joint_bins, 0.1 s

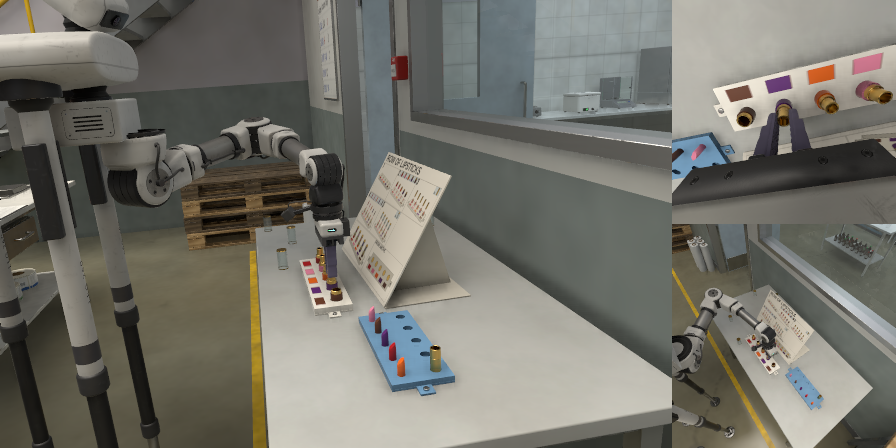R joints -50 99 95 125 85 81 106, 626 -85 60, 0 0 -100, 0 100 0, 16. Torso joints 651. Base. Camera 479 -1170 459, 14 95 -26, 98 -17 -7

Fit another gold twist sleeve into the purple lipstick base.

128 128 129 128 129 128 128 0 128 128 128 128
